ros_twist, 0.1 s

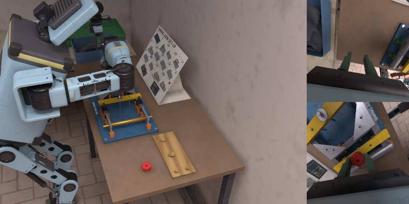R 411 87 112, 0 1 -100, -91 42 1, 40. L 395 385 182, 0 0 -100, 1 -100 0, 36. Base. Camera 133 -1350 1036, 27 76 -60, 95 -32 2

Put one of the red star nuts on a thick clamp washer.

right_twist: {linear: {x: 0.003, y: 0.000, z: -0.019}, angular: {x: 0.00, y: 0.00, z: 0.00}}
right_gripper: {position: 0.030}
left_twist: {linear: {x: 0.000, y: 0.000, z: 0.000}, angular: {x: 0.00, y: 0.00, z: 0.00}}
left_gripper: {position: 0.036}
cmd_vel: {linear: {x: 0.000, y: 0.000}, angular: {z: 0.00}}
